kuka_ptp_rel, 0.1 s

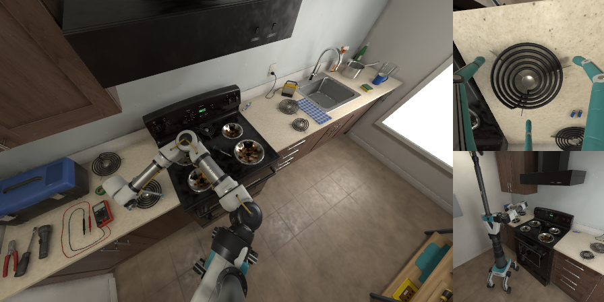R joints 107 25 -112 103 89 -78 52, 622 -78 43, 16 -15 -98, 90 43 8, 175, tips 0 -108 193, 95 55 192, -94 55 192. Torso joints 364. Base. Head -60 56. Camera 40 -67 962, 27 -48 -83, -87 -50 0

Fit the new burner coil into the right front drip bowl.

PTP_REL {A1 -0.33, A2 -0.01, A3 -0.21, A4 -0.14, A5 -0.33, A6 0.29, A7 0.00}
